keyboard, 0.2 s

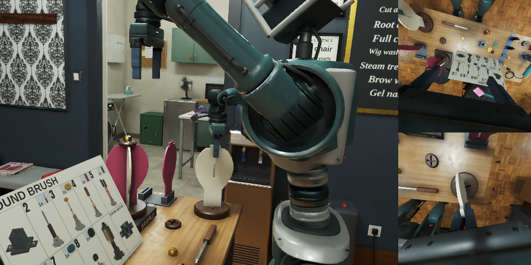R 77 299 1177, 1 100 0, -7 0 100, 6. L -135 13 857, 0 100 0, -26 0 -97, 110. Base. Camera 1333, 1 18 98, 100 -5 0

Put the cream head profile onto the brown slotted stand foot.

R> f1 q1 x6
